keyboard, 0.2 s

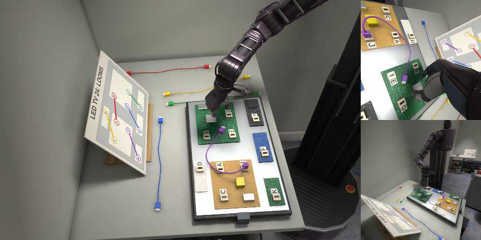R 95 880 742, 30 91 27, -82 40 -42, 19, tips 13 18 105, 13 62 106, 5 37 62, -8 34 55, -18 33 50. Base. Camera 1040, -5 78 63, 100 6 0

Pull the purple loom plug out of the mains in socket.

> f6 w1 i6 e6 l2 x1
